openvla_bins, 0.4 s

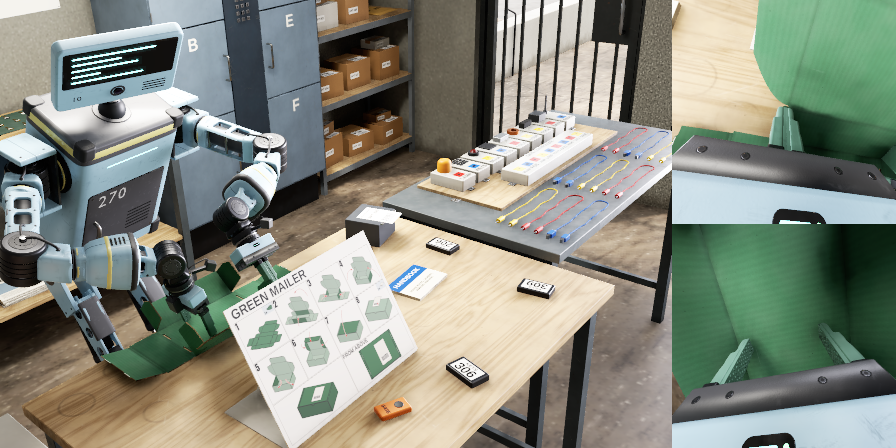R -338 244 1839, 22 78 58, 73 26 -63, 91. L -149 150 1839, 54 83 -12, -68 35 -65, 0. Base. Camera 1021, -5 -90 -44

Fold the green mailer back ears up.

128 128 128 128 128 128 215 103 118 149 128 128 128 0 128 128 128
